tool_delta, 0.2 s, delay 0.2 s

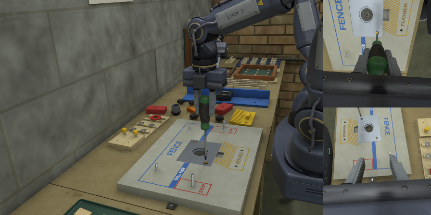R 156 271 1061, -27 74 -62, -91 1 41, 48. L 104 304 764, 0 100 1, 88 0 -48, 29. Base. Camera 503, -2 35 94, 100 6 0

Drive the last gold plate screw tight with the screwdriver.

R500500500500500500500 L502499508499500517471 B500500500
